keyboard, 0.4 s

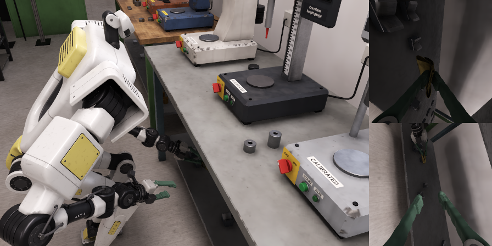R -68 936 940, 63 48 61, 51 -85 15, 41. L 103 1139 1365, 89 44 -9, 44 -90 -4, 4. Camera 1499, 0 54 84, 100 0 0

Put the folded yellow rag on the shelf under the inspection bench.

L> d46 f42 s33 e2 j2 x4
